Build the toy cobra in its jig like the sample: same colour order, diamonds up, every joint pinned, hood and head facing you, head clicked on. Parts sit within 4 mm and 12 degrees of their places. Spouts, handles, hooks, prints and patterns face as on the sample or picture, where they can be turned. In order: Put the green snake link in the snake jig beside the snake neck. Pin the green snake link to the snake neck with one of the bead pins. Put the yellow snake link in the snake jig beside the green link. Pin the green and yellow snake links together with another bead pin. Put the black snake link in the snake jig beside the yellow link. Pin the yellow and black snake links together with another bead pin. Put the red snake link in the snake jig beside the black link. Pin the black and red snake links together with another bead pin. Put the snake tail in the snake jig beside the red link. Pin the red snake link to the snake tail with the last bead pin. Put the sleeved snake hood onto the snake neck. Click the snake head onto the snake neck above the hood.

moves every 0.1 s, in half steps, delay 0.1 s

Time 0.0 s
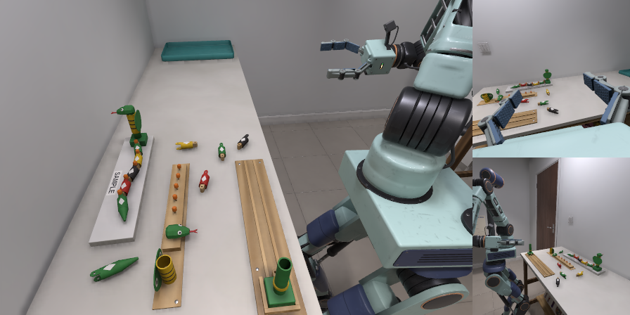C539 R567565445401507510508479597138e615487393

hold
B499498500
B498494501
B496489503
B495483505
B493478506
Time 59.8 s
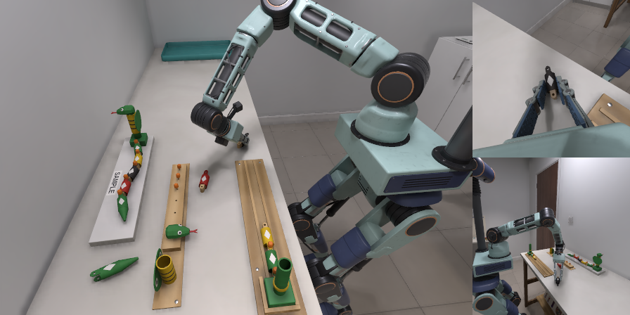C539 R504637445536571561586500449026e529528444

R506476469500530500500
R509484466500534500500e492512497
R508488464500536500500
R508490464499536498500
R507492462499536498500
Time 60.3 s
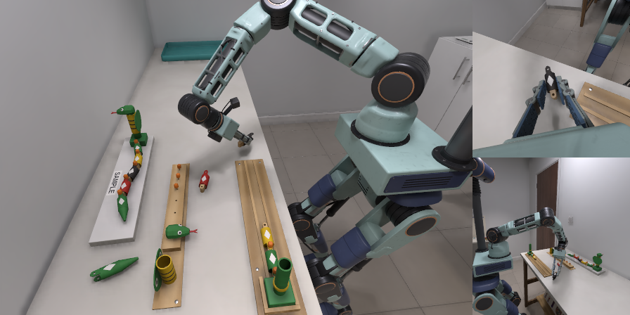C539 R506632436552571548567500426026e527529442

R507494460500538500500
R507494462500538500500e497514503
R507494462500536500500e499514507
R507496462500536500500
R509496461500536500500
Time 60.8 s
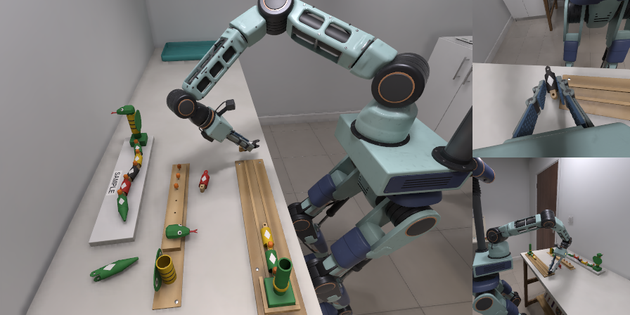C539 R508630425566571527538500407026e526532442

R507498462500536500500
R507498462500538500500
R507498462500538500500
R508498464500536500500e511506519
R507498462497536499500
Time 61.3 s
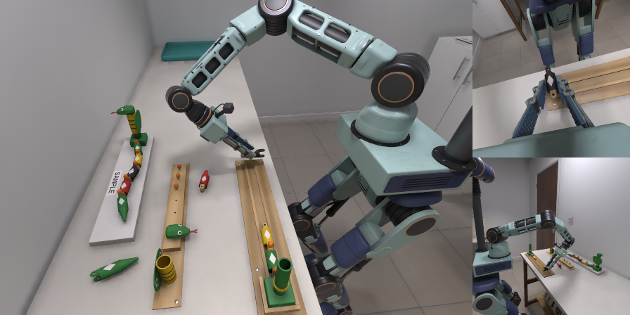C539 R509629415571571505507501400026e527533444

R507498460497536499500
R505498461500538500500
R507500460500538500500
R507500462500536500500
R506500463500536500500
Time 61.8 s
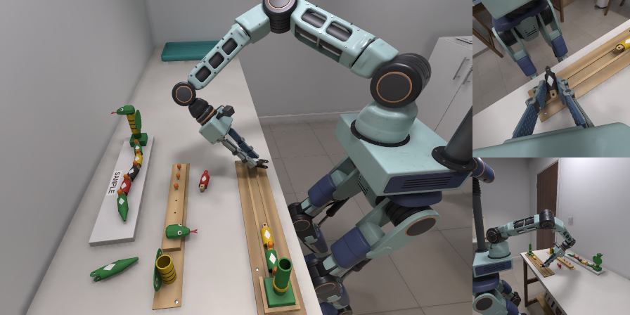C539 R511629405568570480472500404026e531532449

R506500463498536501500e522494525
R506502463498536501500e525494528
R507502462500538500500e526490526
R507502460500538500500
R505502461498536501500
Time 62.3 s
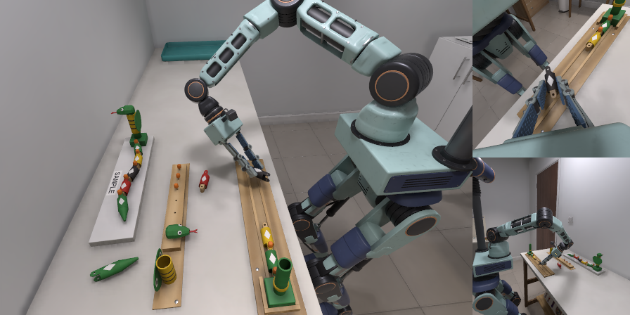C539 R512629394557570458441501419026e537529455

R506502463498536501500
R506502463500538500500
R505504461500538500500
R506506463500538500500e530490520
R506506463498536501500
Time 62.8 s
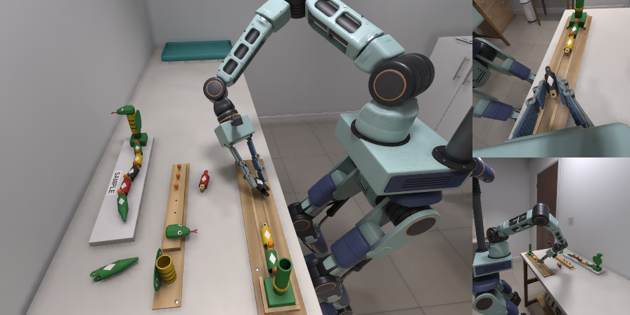C539 R514630382537571440415500448026e546524460

R506506463498536501500
R506508463500536500500
R505510467500532500500
R505512472500528500500
R501512478500524500500
